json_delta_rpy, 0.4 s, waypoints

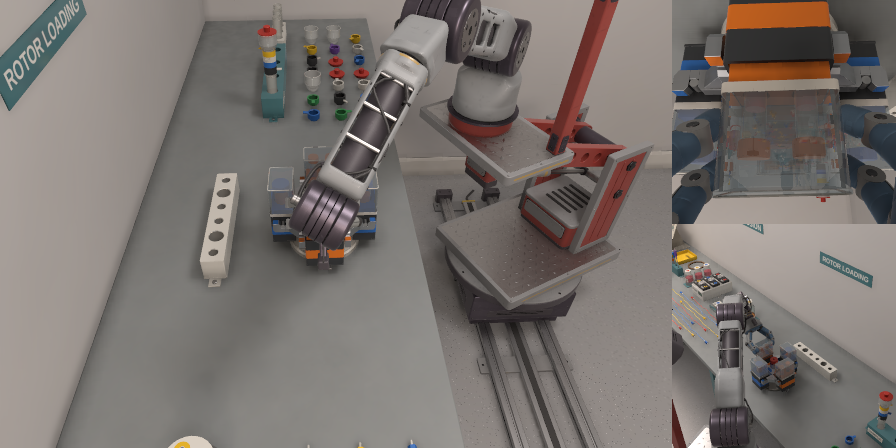R 845 206 148, -32 -69 -65, 91 -42 0, 67, tips 18 -43 146, 18 40 146, -18 40 146, -18 -43 146. Base. Camera 1157 858 785, -34 -65 -68, -89 46 0

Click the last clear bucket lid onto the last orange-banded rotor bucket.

{"arm": {"position": {"x": 1.0, "y": 0.1, "z": -19.2}, "rotation": {"roll": -0.7, "pitch": 0.4, "yaw": 0.1}, "grip": 0.41, "thumb": {"thumb_x": 0.1, "thumb_y": 39.5, "thumb_z": -11.8}, "index": {"index_x": 0.0, "index_y": -55.8, "index_z": -25.6}, "middle": {"middle_x": 0.0, "middle_y": -56.2, "middle_z": -25.0}, "ring": {"ring_x": 0.0, "ring_y": 57.9, "ring_z": -25.0}}, "base": {"forward": 0.3, "left": 0.5, "turn_left": 0.0}}
